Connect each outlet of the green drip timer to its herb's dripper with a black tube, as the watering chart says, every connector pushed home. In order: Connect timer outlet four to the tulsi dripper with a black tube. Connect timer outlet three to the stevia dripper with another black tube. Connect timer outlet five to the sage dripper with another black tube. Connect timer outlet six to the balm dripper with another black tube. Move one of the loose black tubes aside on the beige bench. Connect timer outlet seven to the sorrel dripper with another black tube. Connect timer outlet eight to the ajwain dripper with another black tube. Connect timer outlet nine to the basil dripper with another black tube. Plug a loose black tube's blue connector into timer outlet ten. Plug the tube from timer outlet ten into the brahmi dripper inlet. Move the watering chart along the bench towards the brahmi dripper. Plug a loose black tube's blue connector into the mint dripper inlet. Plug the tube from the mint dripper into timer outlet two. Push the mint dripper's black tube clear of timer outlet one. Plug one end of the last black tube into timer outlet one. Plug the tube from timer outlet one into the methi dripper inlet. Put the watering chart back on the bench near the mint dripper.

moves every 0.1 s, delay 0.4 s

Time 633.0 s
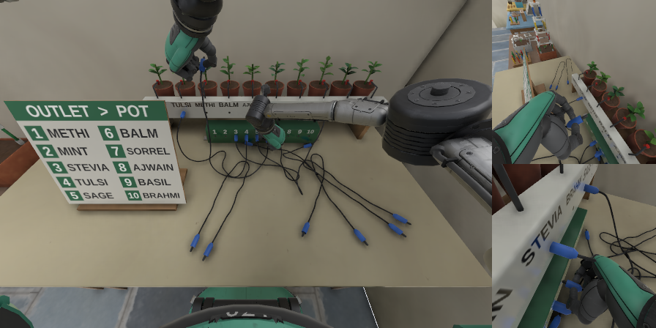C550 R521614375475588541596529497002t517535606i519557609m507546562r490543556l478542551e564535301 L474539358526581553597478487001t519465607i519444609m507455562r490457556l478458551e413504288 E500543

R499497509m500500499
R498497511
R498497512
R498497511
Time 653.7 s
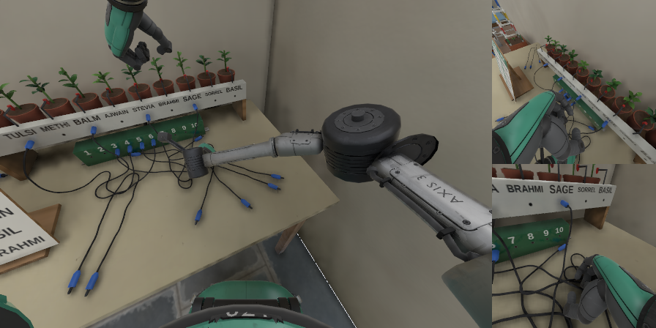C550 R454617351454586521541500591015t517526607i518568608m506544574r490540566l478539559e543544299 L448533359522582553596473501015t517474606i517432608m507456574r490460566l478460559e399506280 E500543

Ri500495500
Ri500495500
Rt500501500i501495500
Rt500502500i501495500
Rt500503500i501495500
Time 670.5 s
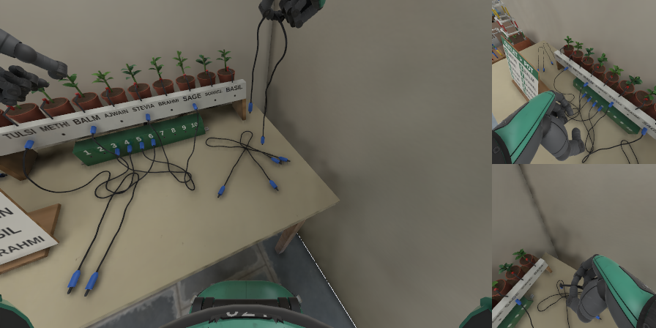C550 R512519357450582529576525560000t518538606i520551608m506545563r490543556l478541551e586503289 L420531322532580551594466494015t517474606i517432608m507456574r490460566l479460559e374520243 E500543

R490509464493498499500 L505501506501501500500
R487512464493499499500e498490496 L504500503
R485515465492500499500e496487496 L503499500
R483516466492502500500e494489498
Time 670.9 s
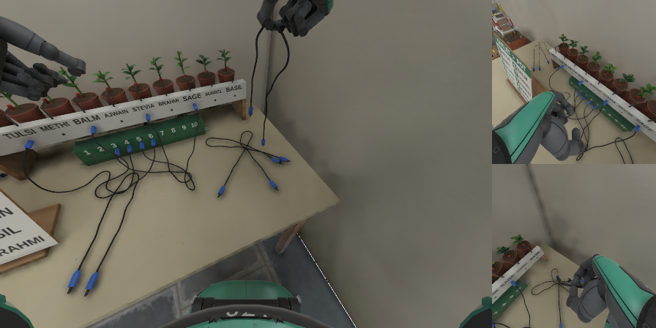C550 R510520343451585520573528562000t518538606i520551608m506545563r490543556l478541551e588503287 L423532328534579551593465493015t517474606i517432608m507456574r490460566l479460559e375519248 E500543

R481519468493503500500e490488499 L501498498
R479522471493503500500e486491502 L501498497500501501500
R476523474493503500500 L501497497
R474526476494503500500 L501498497
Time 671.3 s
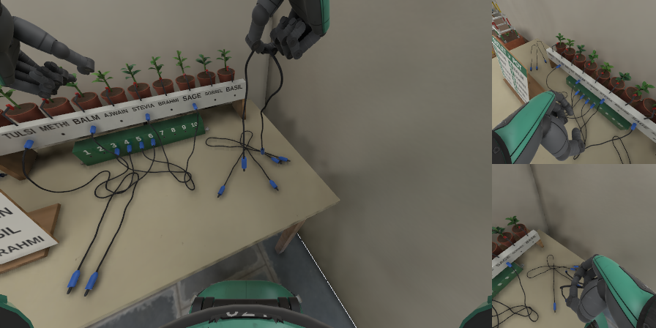C550 R505525328452587511573533560000t518538606i520551608m506545563r490543556l478541551e588500286 L425532329534579551593465492015t517474606i517432608m507456574r490460566l479460559e376518250 E500543

R472527479495502500500 L501499497
R470527482495500501500 L501498497
R469527484496498501500 L501498496
R469527486496496501500 L502498496
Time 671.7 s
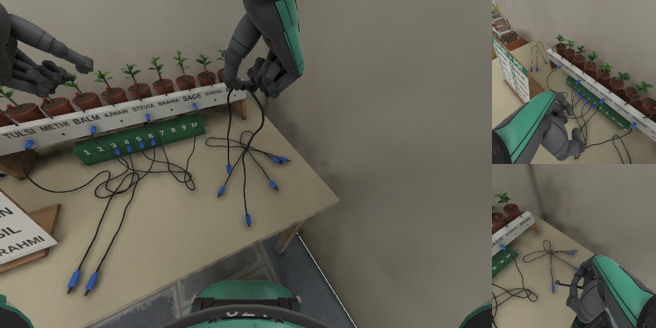C550 R496534315452588505576538553000t518538606i520551608m506545563r490543556l478541551e582496287 L425531328534579551594466491015t517474606i517432608m507456574r490460566l479460559e376518250 E500543

R470525488497495501500 L502498497501501501500
R471523490498493500500 L502498498
R472523491498492500500 L502498498500501500500
R473522492498490500500 L502498498
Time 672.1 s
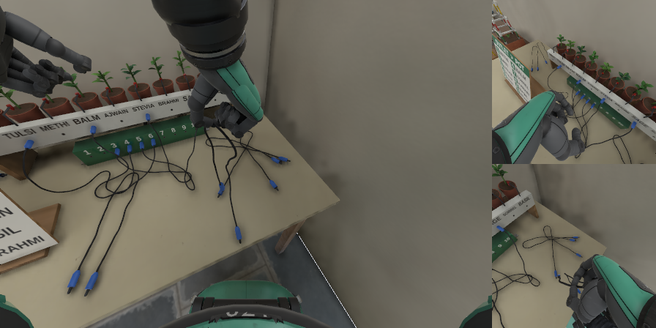C550 R484545307452587500576542550000t518538606i520551608m506545563r490543556l478541551e571498292 L426531327534579551594466491015t517474606i517432608m507456574r490460566l479460559e376518249 E500543

R474521493499489500500 L501498498
R476520494500488500500 L501498498
R477518495501487500500 L502498498
R479517495501485501500e486513504 L502498499501501500500
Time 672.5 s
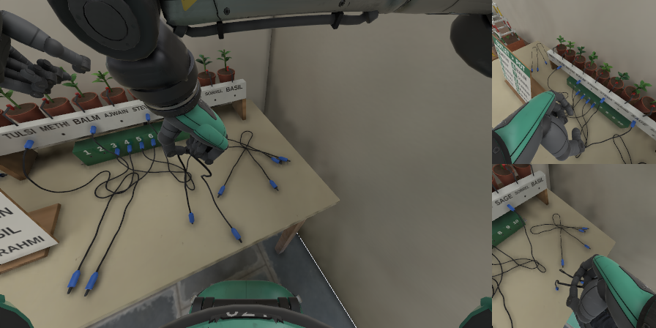C550 R471556302452587492571544555000t518538606i520551608m506545563r490543556l478541551e560502296 L427530326534579551594467489015t517474606i517432608m507456574r490460566l479460559e376518249 E500543

R480516496501484502500e488514503 L502499499
R481516497501483502500 L501499499
R481515498501482502500 L501499499
R481516498502482502500 L501500499
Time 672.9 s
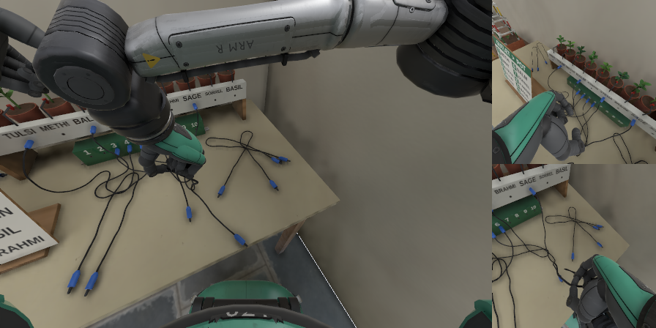C550 R461565299455588483560544567000t518538606i520551608m506545563r490543556l478541551e551506297 L427529325534579551594467489015t517474606i517432608m507456574r490460566l479460559e376518249 E500543

R481516498503482502500 L502499499
R481516498504483502500e490517502 L502499499500501499500
R481516499504483502500e491525503
R482517499505483503500e493529503 L501500499
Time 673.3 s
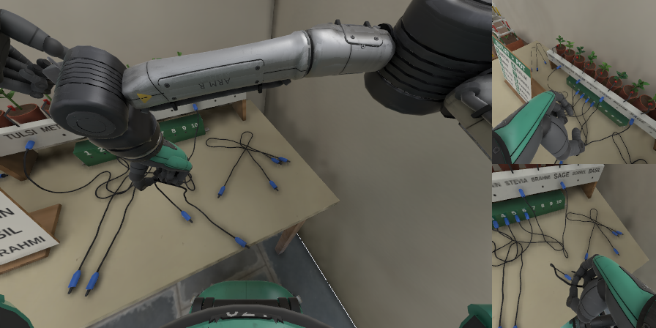C550 R452572297459587473541544580000t518538606i520551608m506545563r490543556l478541551e546512299 L428530325534579551594467488015t517474606i517432608m507456574r490460566l479460559e375518249 E500543

R482517499505484503500e492526501 L501500499
R482517500506484504500e493526500
R482517500507484504500e494527499 L501500498
R482518500508485505500e496528499
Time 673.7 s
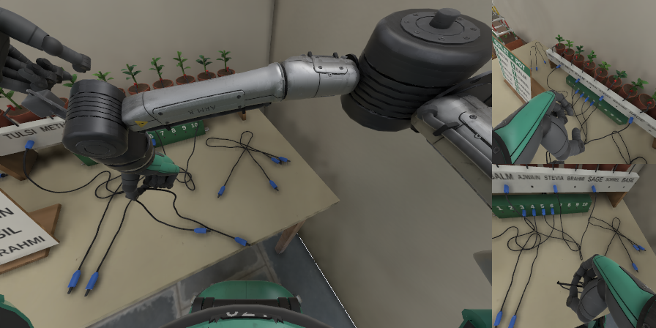C550 R444579296465588467518541589000t518538606i520551608m506545563r490543556l478541551e541519299 L428529325536578551593466488015t517474606i517432608m507456574r490460566l479460559e375518249 E500543

R482518500508486506500e496528498 L501500499
R482519500508486506500e498528497 L501501500
R482519501508486507500e499528495 L501501500
R482520501509486508500e500530494 L501501499500500501500
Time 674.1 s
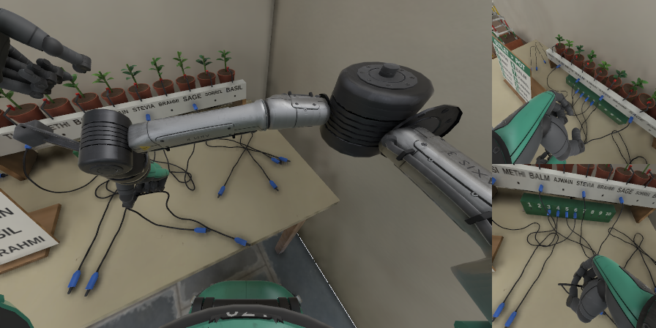C550 R437587296470589466494534594000t518538606i520551608m506545563r490543556l478541551e538531300 L429529324536578551593466487015t517474606i517432608m507456574r490460566l479460559e375518249 E500543

R483521501509487509500e502531493 L501501499
R484521501509488510500e503531492
R485518502508489510500e504530491 L500501500
R487517502508489510500e505528491
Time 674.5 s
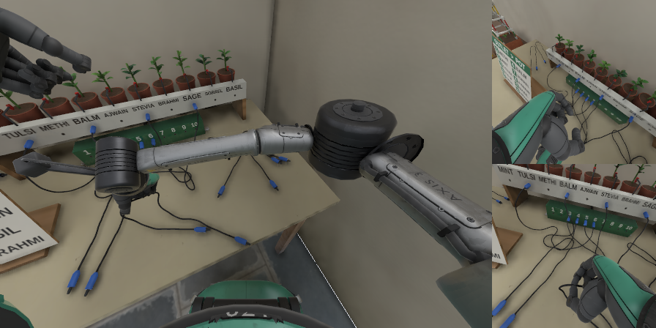C550 R429595296470590469472522593000t518538606i520551608m506545563r490543556l478541551e536542298 L429530324536578551593466487015t517474606i517432608m507456574r490460566l478460559e375518249 E500543

R489515502507490510500e505522492 L500501500
R490514502506491509500e504520492 L501501500
R491512502505492508500e503520491
R492511502504493507500e501518492
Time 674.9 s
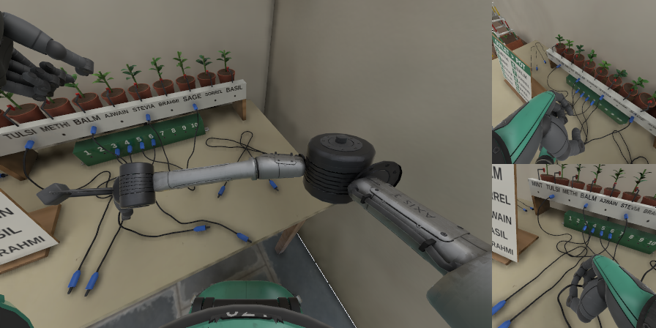C550 R422603297464590474452507588000t518538606i520551608m506545563r490543556l478541551e537555295 L429530324535579551593467487015t517474606i517432608m507456574r490460566l479460559e375518249 E500543

R492510502504493507500e501515492 L500500499
R492509501503494506500e500514492
R493507501502495505500e499511492
R495506501502496504500 L500500500
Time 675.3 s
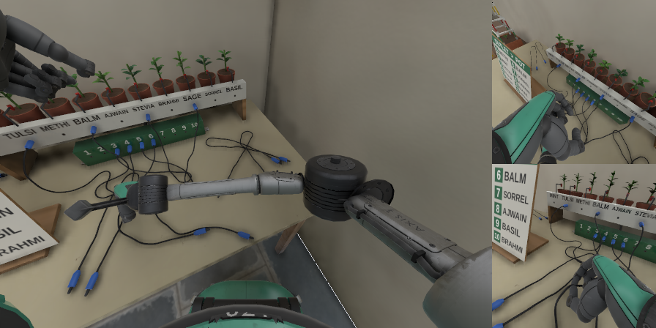C550 R417609297457587476440493580000t518538606i520551608m506545563r490543556l478541551e538563291 L429531324535579551593467488015t517474606i517432608m507456574r490460566l479460559e375518249 E500543

R496506501502497504500
R496506501501498503500 L501501500499500501500
R497504501501498502500
L500500500
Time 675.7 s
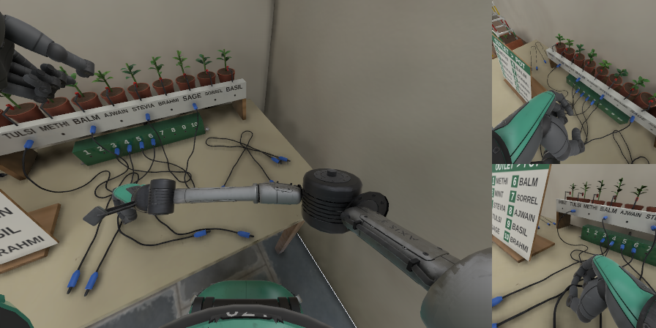C550 R413613298453584475434485573000t518538606i520551608m506545563r490543556l478541551e538569288 L429531324535579551593467487015t517474606i517432608m507456574r490460566l479460559e375518249 E500543

R499500500
hold
hold
hold
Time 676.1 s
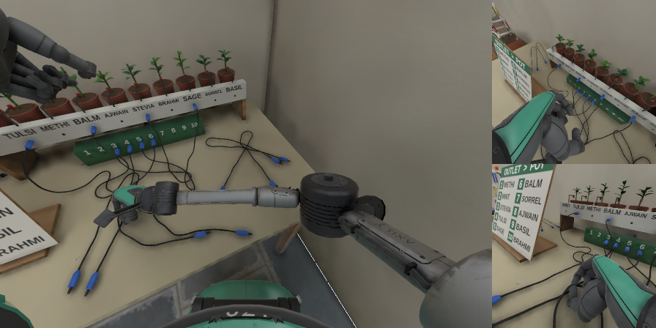C550 R411616298450583475432480570000t518538606i520551608m506545563r490543556l478541551e537570287 L429531324534579550594467488015t517474606i517432608m507456574r490460566l478460559e376518249 E500543

hold
R501502500t500508496i501493495m500500501r500500501
R500503499t499499500i499504498m500499505r500498503l501499503e500506496
R500504500t499489501i498516500m500499509r500498506l501498507e500509494
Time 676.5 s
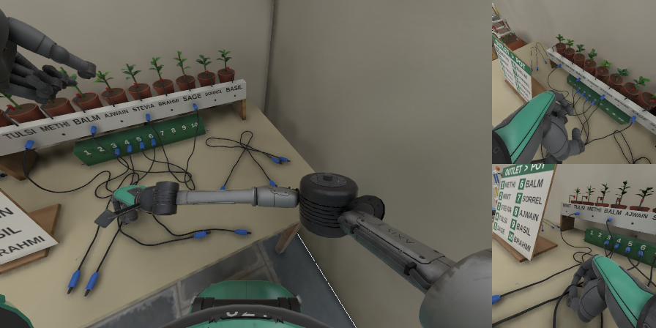C550 R411616298450583475431480570000t518538606i520551608m506545563r490543556l478541551e537570287 L429531324534579550594467488015t517474606i517432608m507456574r490460566l478460559e376518249 E500543

R500504500t499485501i497519500m500501508r500498509l500499505e500509494
R500504500t500487500i498517501m500500504l500499503e500505496
R500504500t500492500i499508500m500500504l500500502e500503498
Rt500497500i500502500e500501499
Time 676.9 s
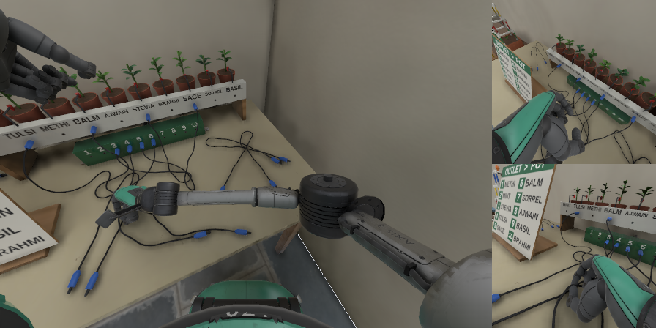C550 R411616298450583475431480570000t518538606i520552607m506544564r490542557l478541552e537570286 L429531324534579550594467488015t517474606i517432608m507456574r490460566l478460559e376518249 E500543

R501499500l500500502
R503494501
R505488502
R508479503
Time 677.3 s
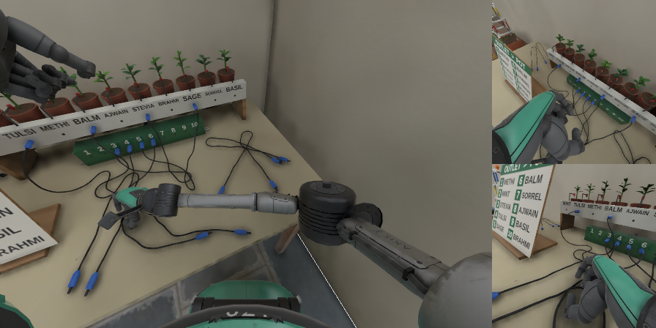C550 R411618298450583475431480570020t517523607i517572608m506544572r490540565l478539557e536573285 L429531324534579550594467488015t517474606i517432608m507456574r490460566l479460559e376518249 E500543

R510471504
R510463504e512479516
R510461504e511477516
R506473502
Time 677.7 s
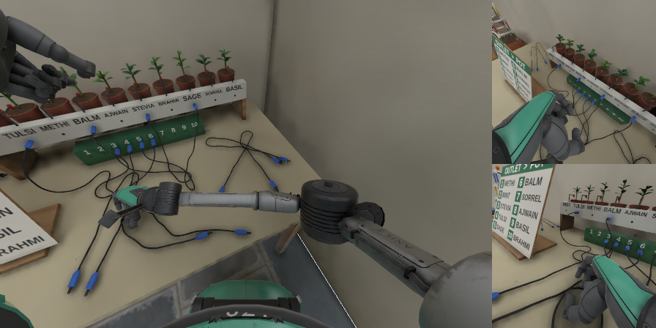C550 R412616298450583475431480570021t517522607i517572608m506544574r490540566l478539559e538572286 L429531324534579550594467488015t517474606i517432608m507456574r490460566l478460559e376518249 E500543

hold
R500499500
hold
R501499501500499500500t500503500i500497500
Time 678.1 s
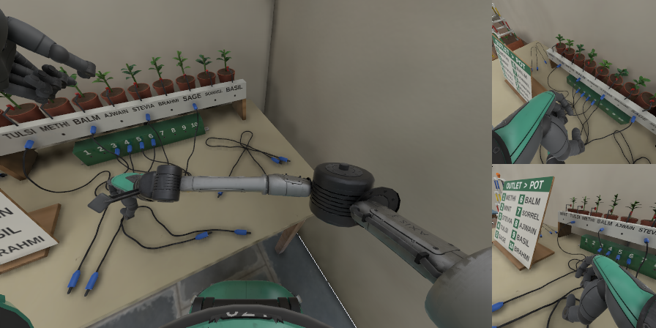C550 R416602300450583475432480570021t517522607i517572608m506544575r490540566l478539559e543565291 L429531324534579550594467488015t517474606i517432608m507456574r490460566l479460559e376518249 E500543

R506499505499498499500t500503499i500498499 L501499501
R514498510497497498500t500510497i501491497m500500497r500500498l501500499 L501500503500501499500
R525496519495496496500t500502500i500499500m500499500r500500501l501500500 L500500506500503499500
R534493525493495495500t500506498i501493498m500500498r500500499l501500499 L500499508500504499500
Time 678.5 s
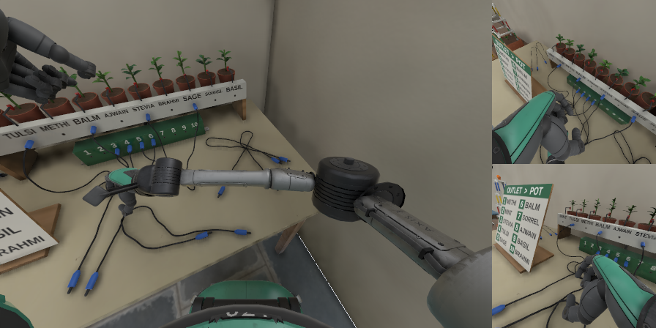C550 R417599301450583475432480570021t517522607i517572608m506544575r490540566l478539559e543564292 L429531324534579550594467488015t517474606i517432608m507456574r490460566l479460559e376518249 E500543

R539490529492497493500t500496501i499502502m500500501r500500501l500500501 L500498508499506499500
R541488529491499491500t500500499i500497500 L501498508499507498500
R540486527490503490500t500497502i499503502 L500498508499508498500
R539485526490506489500t500499501m500500501 L500497507499510499500
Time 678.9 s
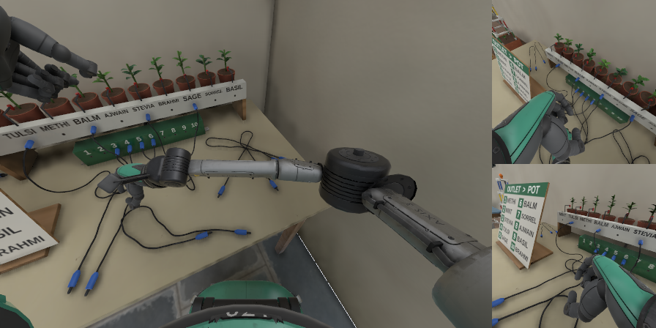C550 R423599305454583470428485568011t517529605i518566606m506544573r490540565l479539559e548559295 L429531325536579549593466486015t517474606i517432608m507456574r490460566l479460559e376518249 E500543

R536484523490509489500 L499497507499510499500
R532483520490511489500i500501500 L500497506499509499500
R528485516490513490500 L500497505499509499500
R525486515491514491500 L500496504499509499500
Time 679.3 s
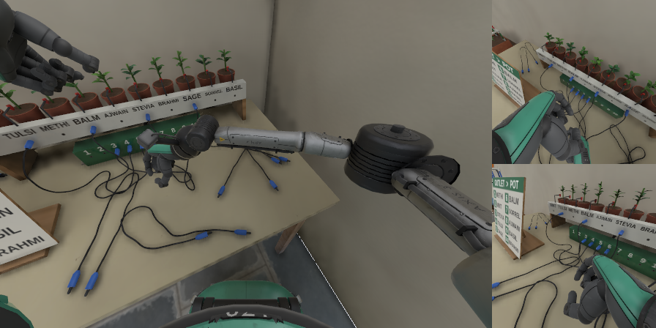C550 R440594316464583459427502568012t517528605i518565607m506544574r490540566l479539559e558550299 L430531328542579544591464477015t517474606i517432608m507456574r490460566l478460559e375519249 E500543

R522486513491514492500 L499496504499508500500
R520485512492515492500 L499496503499508500500
R518486511492515493500 L500497503499508499500e500498498
R517486509492515494500 L499497503500508499500
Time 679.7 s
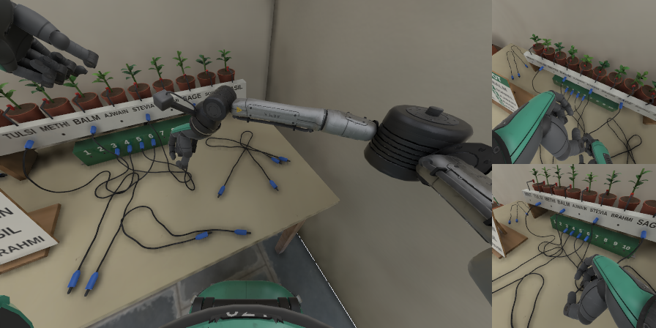C550 R455587325469582452443525578014t517527606i517567608m506544574r490540566l479539560e565541300 L430529331550579535585462464015t517474606i517432608m507456574r490460566l479460559e375519249 E500543

R516487509492516495500 L499497502500507500500
R515487508492516495500 L499497502499507500500
R514487508492516496500 L500497502499507500500
R513487508492516496500 L500497502499507500500
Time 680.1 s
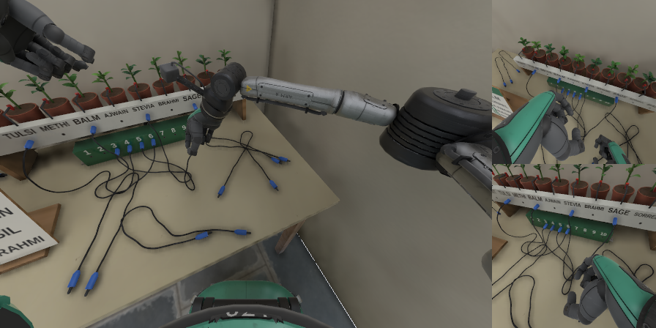C550 R462582330467580450462537585014t517527606i517567608m506544574r490540566l479539560e567536300 L430528332553579529581461456015t517474606i517432608m507456574r490460566l479460559e375519249 E500543

R512488508492516497500 L499497502500507500500
R511488507493517497500 L499497502500506500500
R510488507493517498500 L499498501499506500500
R509488507493517498500 L499497501499506501500
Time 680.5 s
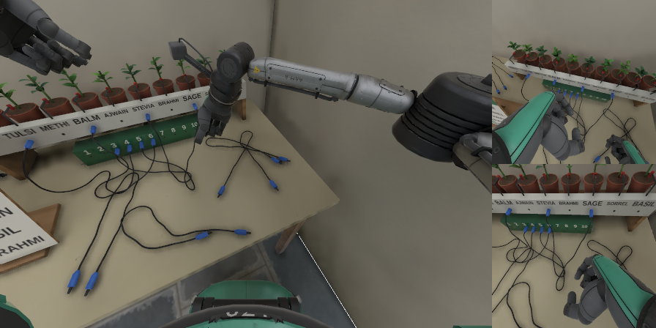C550 R468576334460576450485549586014t517527606i517567608m506544574r490540566l479539560e570532300 L430527333556580522576461448015t517474606i517432608m507456574r490460566l479460559e375518249 E500543

R509488508494517499500 L498497502500506501500
R509489508494517499500 L498498502500505500500
R509489507494518499500 L498498501500505500500
R508489507495518500500 L499498501500505500500
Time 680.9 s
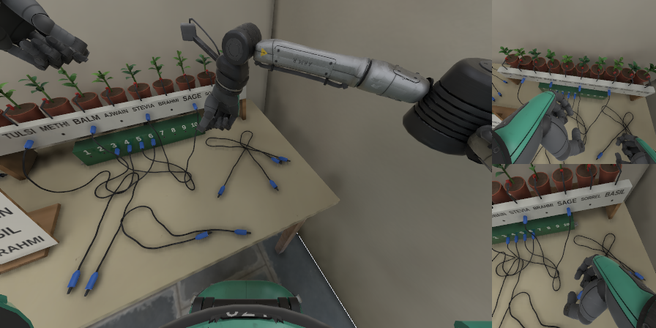C550 R473571337450573453509558581014t517527606i517567608m506544574r490540566l479539560e571528300 L429526333558580516571460441015t517474606i517432608m507456574r490460566l479460559e376518249 E500543

R507489508496518500500 L498498501500505501500
R506490508496518500500 L498499501500504501500
R506490509496518499500 L498499501500504500500
R506491509496518499500 L498499501500504500500
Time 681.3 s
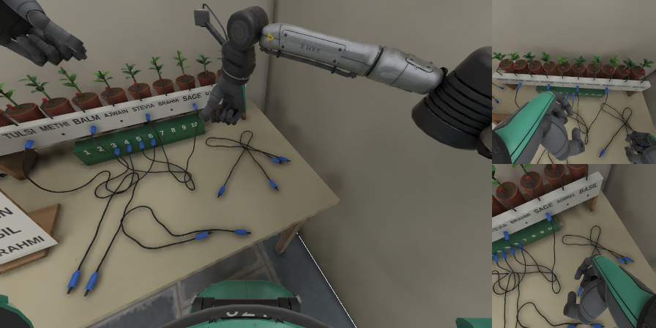C550 R476566341440570461530564571014t517527606i517567608m506544574r490540566l479539560e572525299 L428525334559580511566460436015t517474606i517432608m507456574r490460566l478460559e376518250 E500543

R505492509497517499500 L497499502500503501500
R504492509498516499500 L497499502500502501500
R503494508499513499500 L498499501501502500500
R502497506499509499500
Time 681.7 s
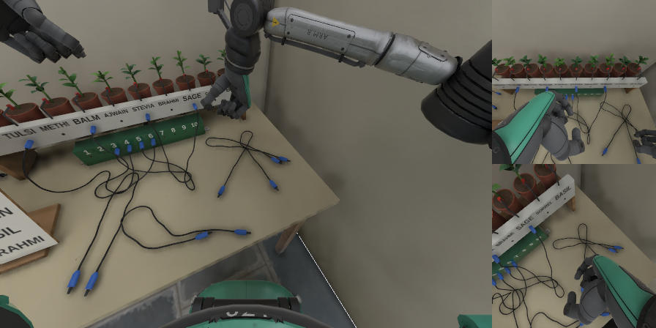C550 R479562345432569475547567557014t517527606i517567608m506544574r490540566l479539560e573522299 L428525334559581507562461432015t517474606i517432608m507456574r490460566l479460559e376518250 E500543

L499500500
hold
hold
hold
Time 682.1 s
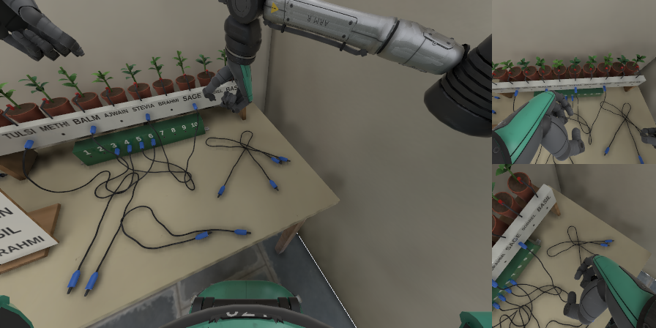C550 R480559349429569489560568542014t517527606i517567608m506544574r490540566l479539560e571520299 L427524335558581505559462429015t517474606i517432608m507456574r490460566l479460559e376518250 E500543

R500499500 B499498504
B496492515
B492483531
L503498497500500501500 B488474546
L504497496 B486468558
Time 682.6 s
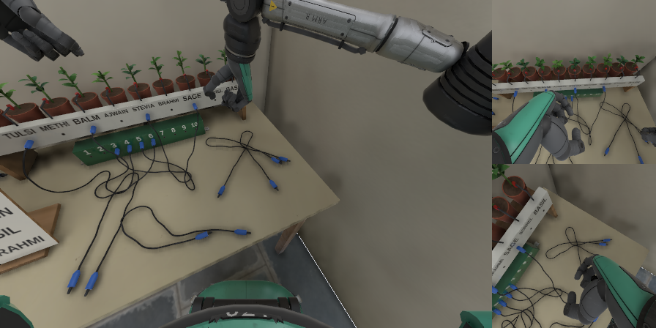C550 R481558350429569491561568540014t517527606i517567608m506544574r490540566l479539560e571519299 L426525335558581505559462429015t517474606i517432608m507456574r490460566l479460559e376518250 E500543

B484463566
B483461571
B483461571
B484463567
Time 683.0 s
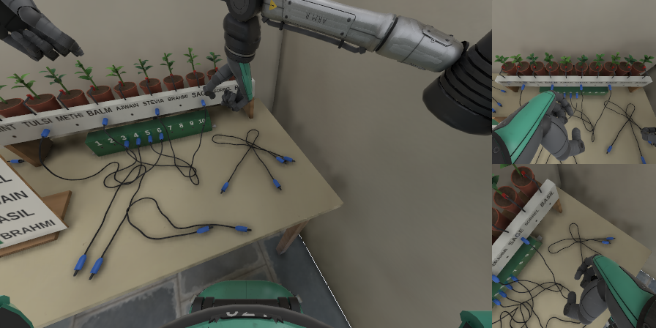C550 R481558350429570491562568540014t517527606i517567608m506544574r490540566l479539560e571519298 L426525335558581505559461429015t517474606i517432608m507456574r490460566l479460559e377518250 E500543

B486467559
B489474547
B492483531
B496493514
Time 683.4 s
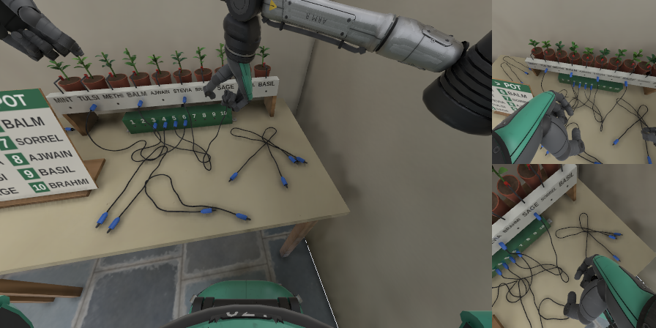C550 R481558350429570491561568540014t517527606i517567608m506544574r490540566l479539560e571519299 L426524335558581505559462429015t517474606i517432608m507456574r490460566l479460559e376518250 E500543

hold
hold
hold
hold
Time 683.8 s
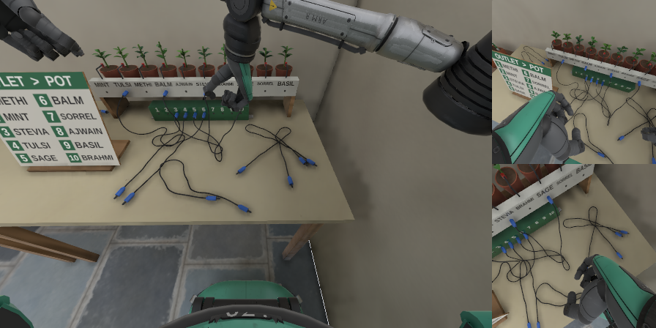C550 R480558350428569492561568540014t517527606i517567608m506544574r490540566l479539560e570519300 L426524335558582505559462429015t517474606i517432608m507456574r490460566l479460559e375518251 E500543

hold
hold
hold
R502504494499502499500 L498500501500501500500
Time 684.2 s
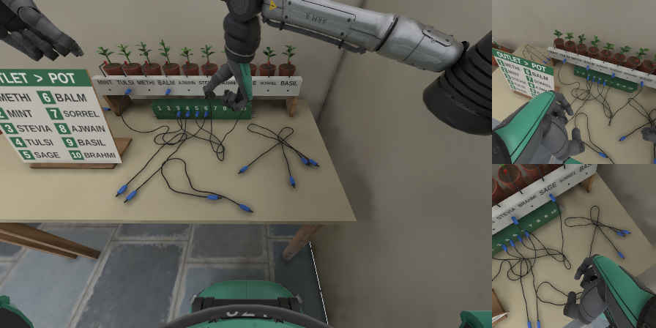C550 R481558350429570491562568540014t517527606i517567608m506544574r490540566l479539560e571519299 L426525335558581505559462429015t517474606i517432608m507456574r490460566l478460559e376518250 E500543

R505508485497504497500 L497500500500502500500
R510512476496508495500 L496500500500503501500
R511515471495513493500 L494500500499505501500
R511516472495516493500 L494500500499506501500
